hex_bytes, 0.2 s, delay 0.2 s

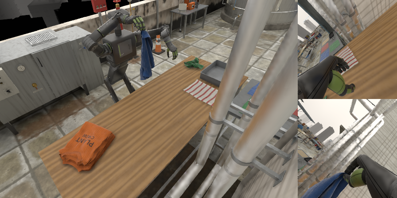R -56 430 1171, 54 63 -57, 57 -76 -31, 0, tips 15 42 123, 16 58 126, 4 56 125, -13 50 122, -28 52 109. L 186 810 1448, 0 100 0, -66 0 75, 50, tips 15 -14 124, 21 -79 125, 4 -79 125, -12 -79 122, -27 -81 110. Base. Camera 1113, -3 68 73, 100 4 0

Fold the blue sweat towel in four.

800800800800800800FFF80080080080080080080080080080080080080080080085C7F77F18218937F27AA800800800800800800800800800800800800800800800800800800
